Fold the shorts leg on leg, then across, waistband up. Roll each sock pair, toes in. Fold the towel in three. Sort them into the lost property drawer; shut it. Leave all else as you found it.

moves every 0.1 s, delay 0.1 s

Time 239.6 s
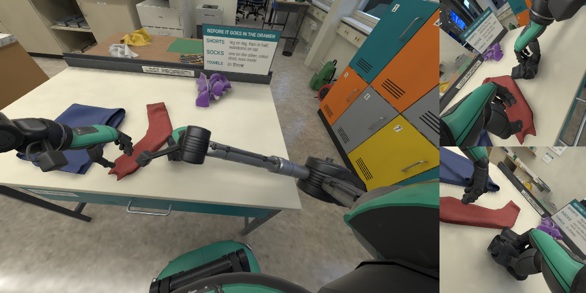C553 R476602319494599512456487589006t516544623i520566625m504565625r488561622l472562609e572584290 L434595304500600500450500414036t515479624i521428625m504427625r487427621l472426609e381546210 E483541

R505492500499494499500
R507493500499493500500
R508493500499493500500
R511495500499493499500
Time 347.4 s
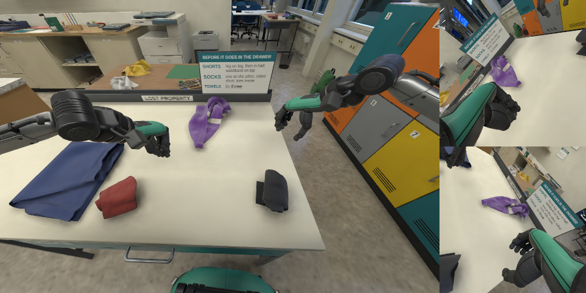C548 R552577334501600500438500579044t515517624i521576626m504576626r487577622l473579609e620549254 L458584317500600500457500410000t513455621i524450626m502449626r487449622l472447609e378540245 E506536

L504500506500498500500t499513502i501490502m499489502r500491500l499491501
L507501510500496500500t499523502i500479501m499483501r500480501l500483501
L509502514500495500500t500523501m500481499r501484500l501483500
L510503517500494500500t501514501i500485500m501487499l501488499e511509522
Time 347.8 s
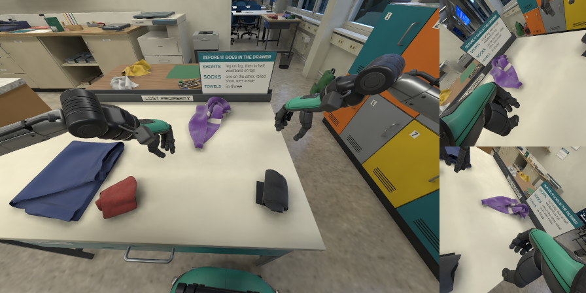C548 R552577334501600500438500579044t515517624i521576626m504576626r487577622l473579609e620549254 L460585321500600500461500408028t512475623i524433628m502432627r487432622l472431610e380544250 E506536

L511503519500493500500t502506500i499493498m500493499r500495499l501493499
L512504520500492500500i498497499m501498500r500495500
L512506520500492500500
L511507519500492500500t501500501i499500500
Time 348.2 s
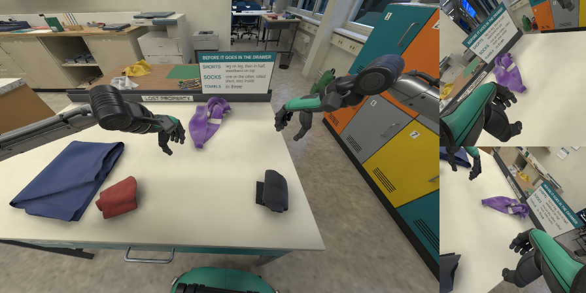C548 R552577334501600500438500579044t515517624i521576626m504576626r487577622l473579609e620549254 L464587329500600499471499404040t513481623i522426626m503426626r488426622l473424609e386548260 E506536

L511507519500492500500t501499501
L510507518501492500500m501501499
L510508518501493500500i499501499
L510509518500493500500t501499500
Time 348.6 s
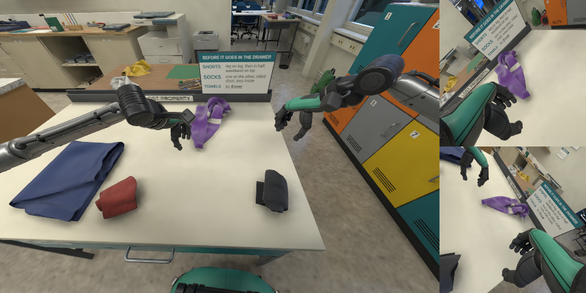C548 R552577334501600500438500579044t515517624i521576626m504576626r487577622l473579609e620549254 L468590336500600499481499402039t514480624i522426626m504426626r488426622l473424609e390552266 E506536

L510509518500492500500
L509508518501492501500
L509509517501492501500
L509510517501493500500
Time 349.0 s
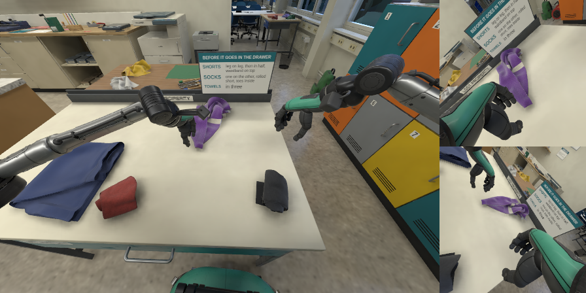C548 R552577334501600500438500579044t515517624i521576626m504576626r487577622l473579609e620549254 L472594345500600499493499400038t515480624i521427625m504427625r488426622l473424609e399556274 E506536

L509511518500493500500
L509512519500493500500
L509513519501493500500
L507515515501494500500e514504509
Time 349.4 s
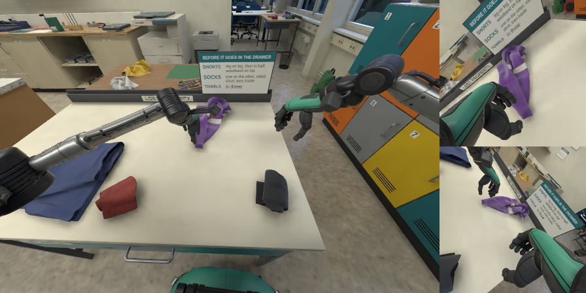C548 R552577334501600500438500579044t515517624i521576626m504576626r487577622l473579609e620549254 L475598352500600499502499400038t515480624i521427625m504427625r488426622l473424609e404559278 E506536

L505517510500494500500
L502516506
L500516502
L500513501501500500500
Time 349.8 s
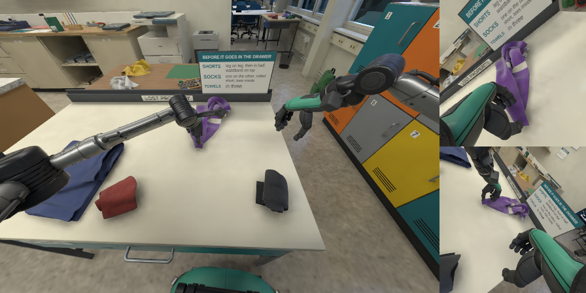C548 R551577334501600500438500579044t515517624i521576626m504576626r487577622l473579609e620549253 L477605355500600499509499400038t515480624i521427625m504427625r488426622l473424609e409561281 E506536

L500510500
hold
hold
hold
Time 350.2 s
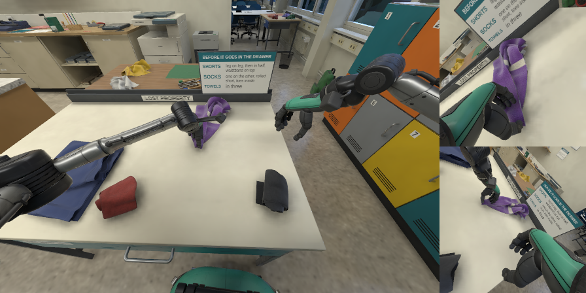C548 R552577334501600500438500579044t515517624i521576626m504576626r487577622l473579609e620549254 L477608356500600500509500400038t515480624i521427625m504427625r488426622l473424609e409562281 E506536

L500500500
L500501500
L500503500
L500503500
L500503499
L500504499
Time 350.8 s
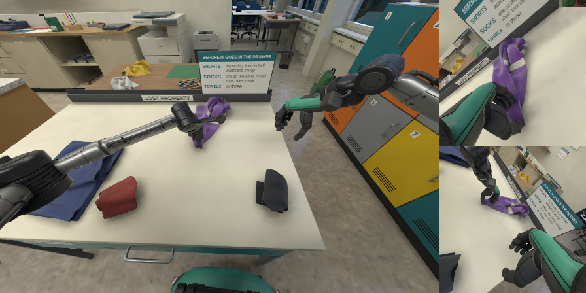C548 R552577334501600500438500579044t515517624i521576626m504576626r487577622l473579609e620549254 L477609356500600500509500400038t515480624i521427625m504427625r488426622l473424609e410563280 E506536

hold
hold
Lr499500500
hold
Lm500499501
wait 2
L500503500t500496500i500504500m500505500r500505500l500505500
hold
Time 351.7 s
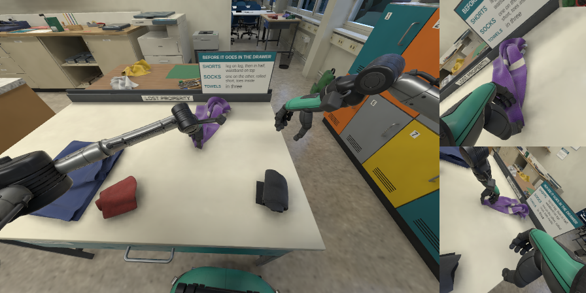C548 R552577334501600500438500579044t515517624i521576626m504576626r487577622l473579609e620549254 L477610356500600500509500400037t515479624i521427625m504427625r487427622l473424609e410563280 E506536

L500503500t500496500i500504500m500505500r500505500l500505500
Lt500497500i500504500m500505500r500505500l500505500
L499504499t500497500i500504500m500505500r500505500l500505500
Lt500496500i500505500m500505500r500505500l500505500
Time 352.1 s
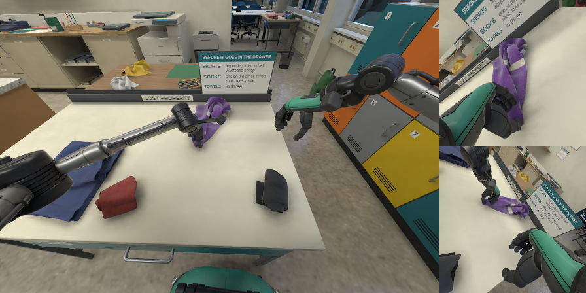C548 R551577334501600500438500579044t515517624i521576626m504576626r487577622l473579609e620549254 L477610356500600501509500400028t515475624i521432625m504433625r487434622l473432609e410563280 E506536

Lt500496500i500505500m500505500r500505500l500505500
Lt500496500i500505500m500505500r500505500l500505500
Lt500495500i500505500m500505500r500506500l500505500
Lt500494500i500506500m500505500r500506500l500505500
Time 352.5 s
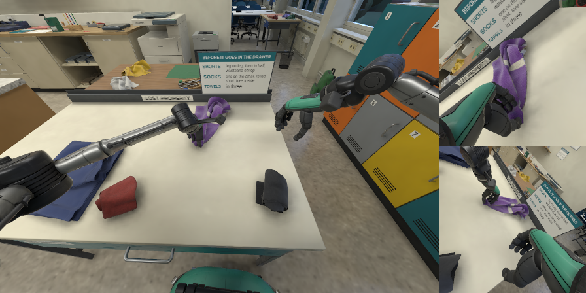C548 R551577334501600500438500579044t515517624i521576626m504576626r487577622l473579609e620549254 L477610356500600501509501400021t515473625i521436626m504438625r487440622l472438609e410563280 E506536

Lt500494500i500506500m500505500r500506500l500505500
L500504498t501493500i500507500m500505500r500506500l500505500
Lt500493500i500507500m500505500r500506500l500505500
Lt500492499i500508499m500506500r501506500l500505500
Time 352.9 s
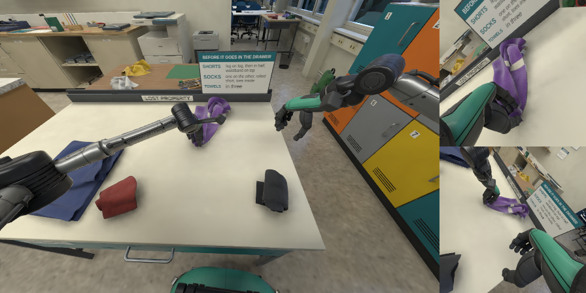C548 R552577334501600500438500579044t515517624i521576626m504576626r487577622l473579609e620549254 L477610356500600501509501400011t515468625i521441626m504443626r487448622l472444609e410563280 E506536

Lt500491499i500509499m500506500l500505500
Lt500495499i500504499m500507499l500504500
Lt501486496i499508497m501504498
L500504499t503471489i498516494m501508496
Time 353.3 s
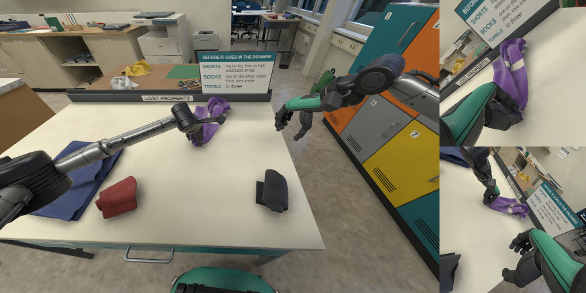C548 R552577334501600500438500579044t515517624i521576626m504576626r487577622l473579609e620549254 L477609356500600501509501400006t515467626i521445627m503447627r488453622l472450609e410563281 E506536

Lt505459481i498523490m501511494
Lt506458478i499525488m501513493
hold
L499504500
